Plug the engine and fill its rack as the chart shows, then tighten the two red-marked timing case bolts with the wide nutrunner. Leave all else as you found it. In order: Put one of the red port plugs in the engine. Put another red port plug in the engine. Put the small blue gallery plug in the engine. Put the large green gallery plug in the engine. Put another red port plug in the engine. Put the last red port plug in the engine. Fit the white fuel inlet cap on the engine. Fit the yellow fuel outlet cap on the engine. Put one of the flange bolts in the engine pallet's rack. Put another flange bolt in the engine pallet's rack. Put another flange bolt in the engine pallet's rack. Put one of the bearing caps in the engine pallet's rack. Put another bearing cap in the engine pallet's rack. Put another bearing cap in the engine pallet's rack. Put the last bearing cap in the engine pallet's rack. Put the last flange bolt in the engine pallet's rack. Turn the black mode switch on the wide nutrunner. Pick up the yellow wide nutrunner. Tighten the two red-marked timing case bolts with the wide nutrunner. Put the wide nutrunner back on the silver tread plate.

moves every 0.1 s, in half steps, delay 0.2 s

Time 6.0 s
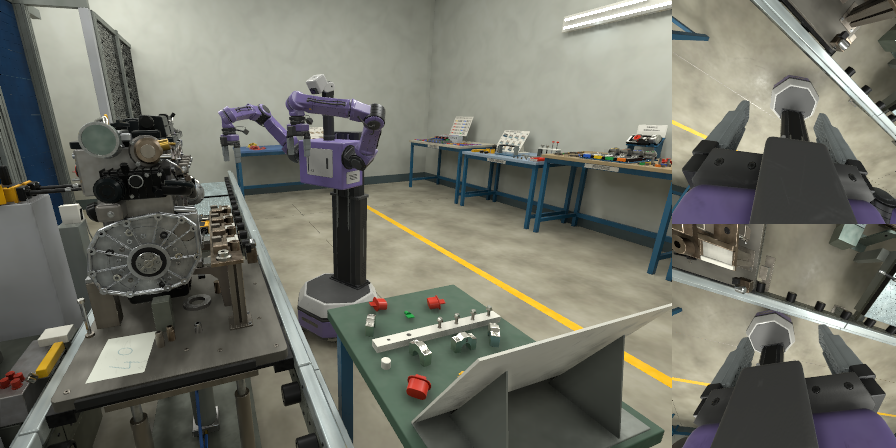C517 R370557697500600501426499568094e395500777 L460544643500600500427500568094e542505646

hold
B500500503
B500500509
B500500519
B500500529
R502500496 L503500498 B500500539
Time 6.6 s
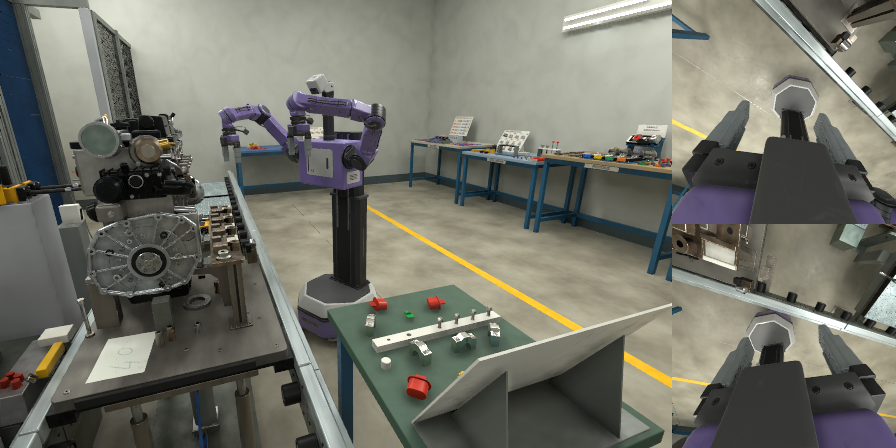C517 R371557695500600501425499567094e394500776 L461544642500600500426500567094e543505646

B500500548
B500500556
B500500563
R502498499 L503500501 B500500569
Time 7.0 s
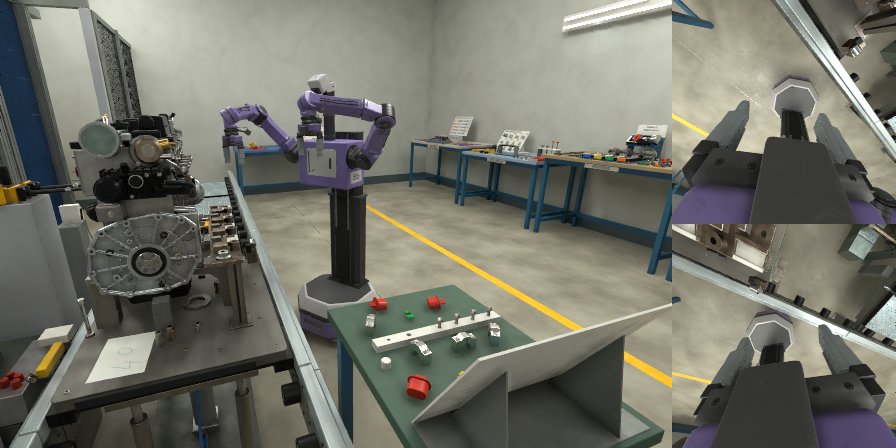C517 R378557680500600500418499557094e392500765 L475544638500600500418500557094e554505651

B500500574
B500500579
R503500501 B500500582
B500500584
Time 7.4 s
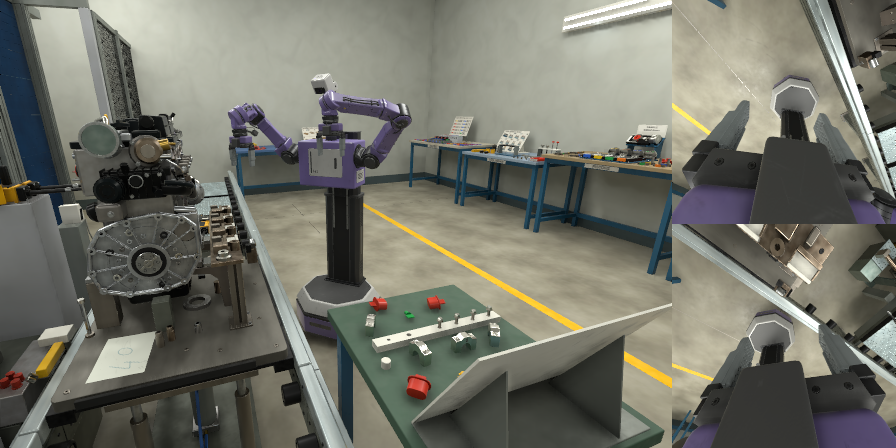C517 R398557654500600500407499537094e393500738 L502544636500600500407500537094e578505668

B500500585
B500500586
B500500585
B500500582
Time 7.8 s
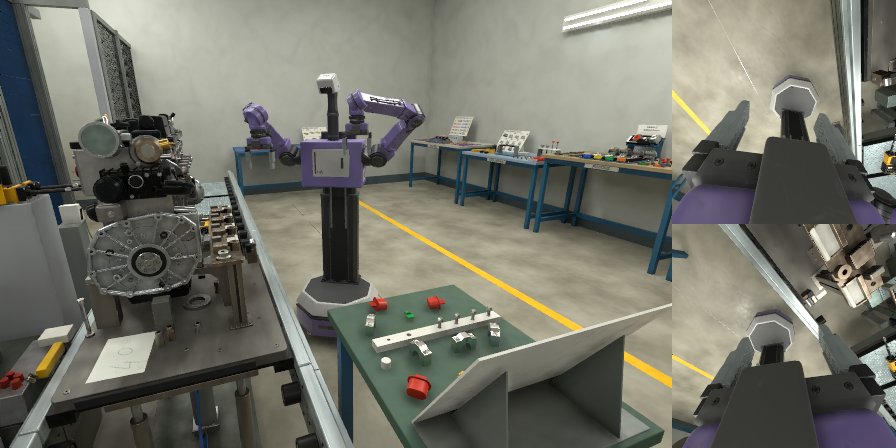C517 R422557635499600500401499517094e397500719 L527544639500600500401500517094e592505684

B500500578
B500500574
B500500568
B500500561
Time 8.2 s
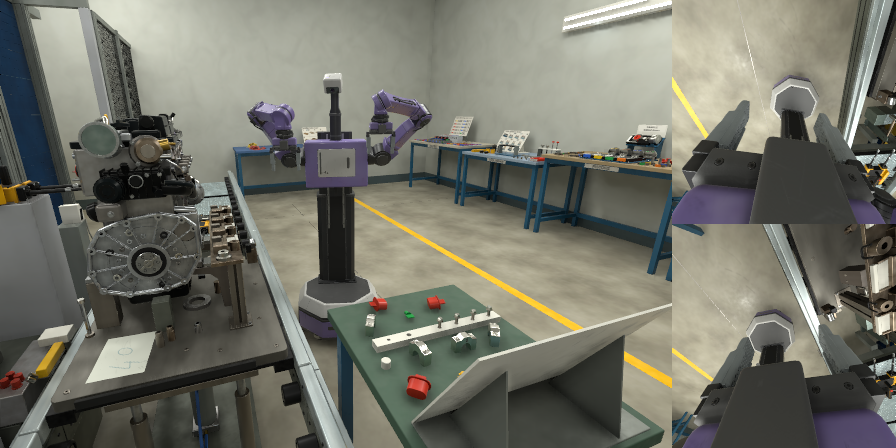C517 R451557620499600500400499493094e408500695 L552544649500600500400500493094e606505708

B500500554
B500500546
R497500499 B500500537
B500500527
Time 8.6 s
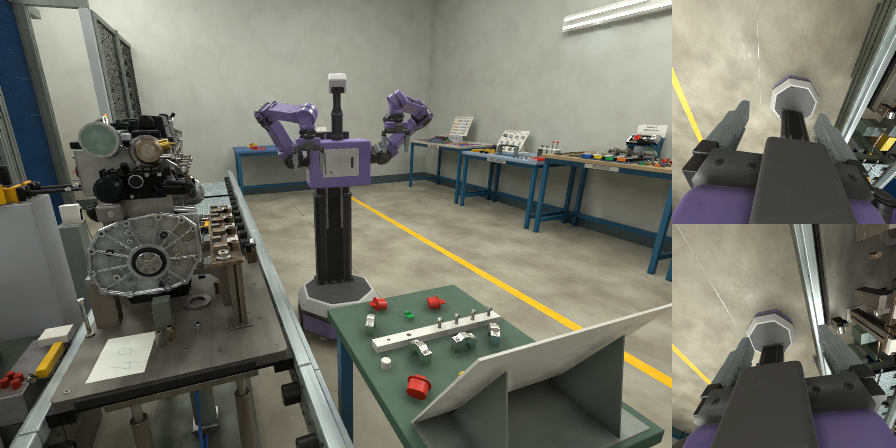C517 R477557613499600500403499475094e423500677 L571544660500600500403500475094e613505731

R496500500 L497500499 B500500517
R496500500 L496500498 B500500508
hold
hold
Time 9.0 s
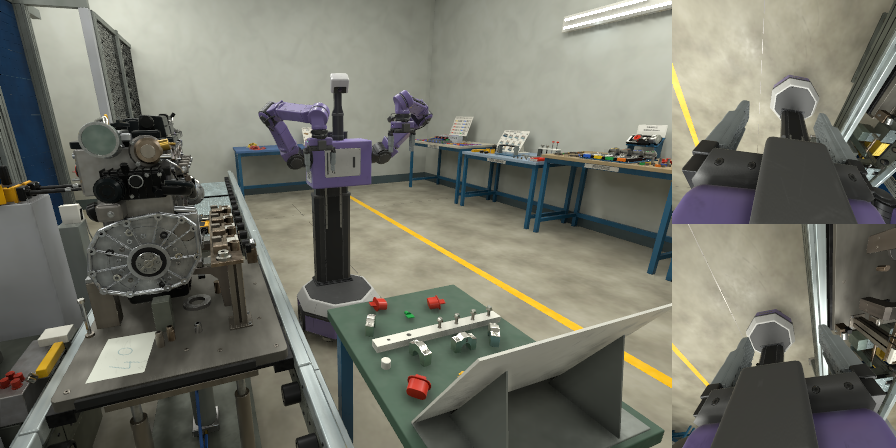C517 R485557612499600500405499469094e427500673 L576544664500600500405500469094e614505738

hold
hold
hold
B503500500
B509500500
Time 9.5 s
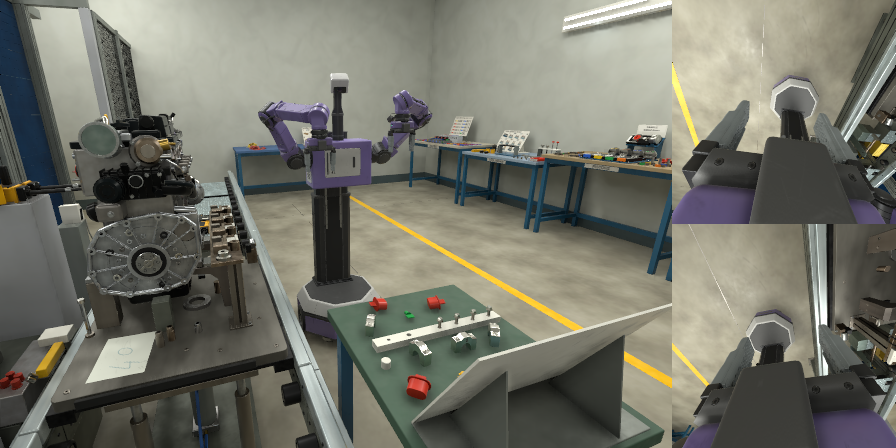C517 R484557612499600500405499469094e427500673 L576544664500600500405500469094e613505737

B517500500
B525500500
B533500500
B540500499
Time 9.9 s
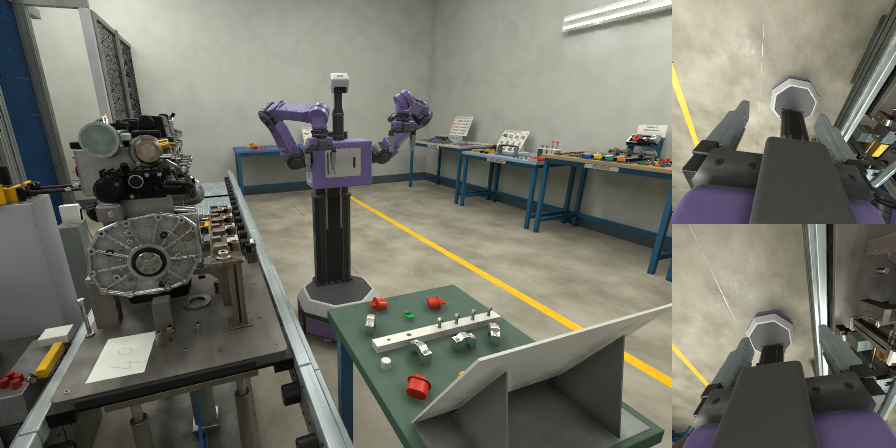C517 R485557610499600500405499469094e428500670 L576544662500600500405500469094e614505734

B546500499
B552500499
B557500499
B562500499
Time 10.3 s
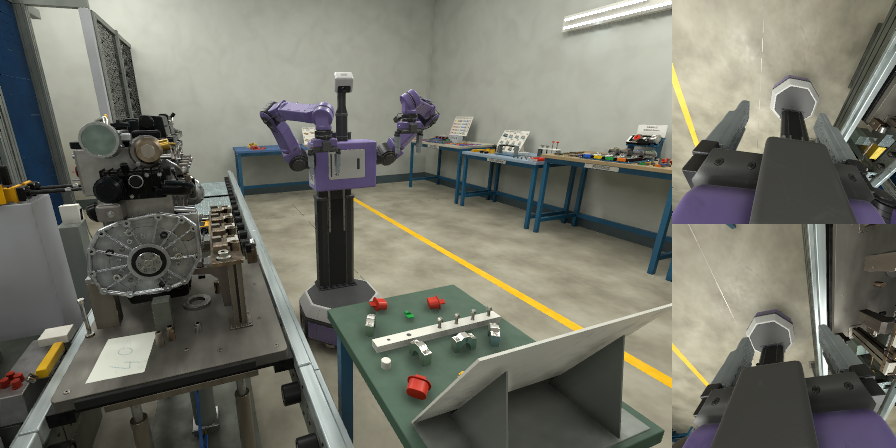C517 R491557592499600500405499469094e434500650 L582544644500600500405500470094e621505714

B566500499
B570500499
B573500499
B575500499
